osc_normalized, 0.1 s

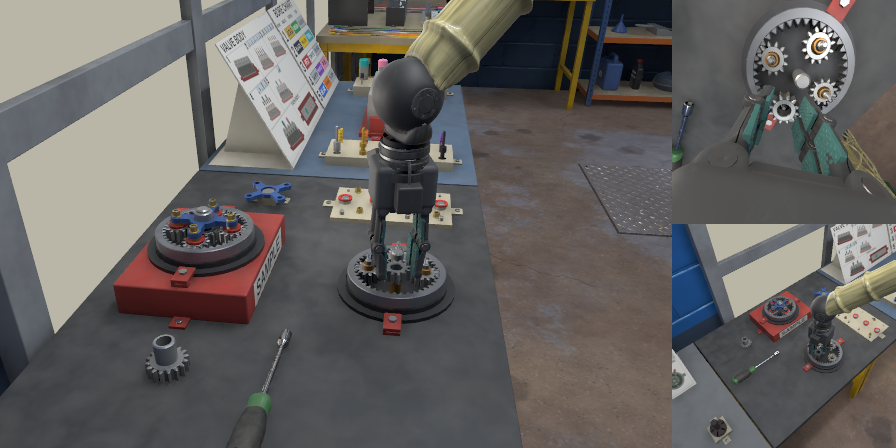R 631 -212 77, 1 0 -100, -89 -45 -1, 35. Base. Camera 456 475 509, 32 -82 -47, -93 -36 0

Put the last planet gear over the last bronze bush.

[0.002, 0.004, -0.016, 0.000, 0.000, 0.000, 0.54, 0.000, 0.000, 0.000]
